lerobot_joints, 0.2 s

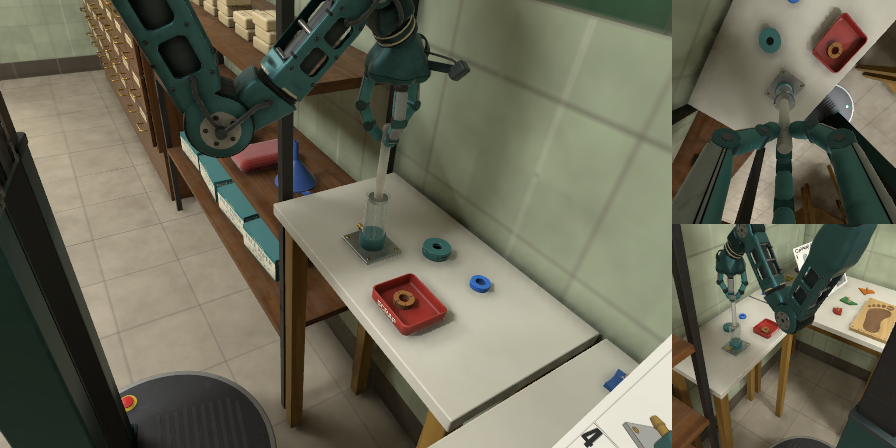R joints 4 15 125 14 -101 166, 465 -1 233, 0 0 -100, -95 -31 0, 12, tips 0 -14 152, 13 7 152, -12 7 152. Torso joints 796. Base. Camera 138 -617 558, 30 75 -60, 94 -33 6
{"j1.pos": 4.2, "j2.pos": 14.6, "j3.pos": 124.6, "j4.pos": 14.3, "j5.pos": -100.8, "j6.pos": 165.6, "grip.pos": 8, "thumb_x.pos": 0.0, "thumb_y.pos": -13.6, "thumb_z.pos": 152.0, "index_x.pos": 12.8, "index_y.pos": 7.4, "index_z.pos": 152.0, "middle_x.pos": -12.1, "middle_y.pos": 7.0, "middle_z.pos": 151.8, "t1.pos": 795.6, "forward.pos": 0.0, "left.pos": 0.0, "turn_left.pos": 0.0}

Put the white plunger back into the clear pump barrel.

{"j1.pos": 4.2, "j2.pos": 11.6, "j3.pos": 121.7, "j4.pos": 14.1, "j5.pos": -95.1, "j6.pos": 164.1, "grip.pos": 0, "thumb_x.pos": 0.0, "thumb_y.pos": -8.1, "thumb_z.pos": 149.0, "index_x.pos": 5.5, "index_y.pos": 2.8, "index_z.pos": 148.1, "middle_x.pos": -5.0, "middle_y.pos": 2.5, "middle_z.pos": 148.0, "t1.pos": 795.5, "forward.pos": -0.1, "left.pos": 0.0, "turn_left.pos": 0.0}
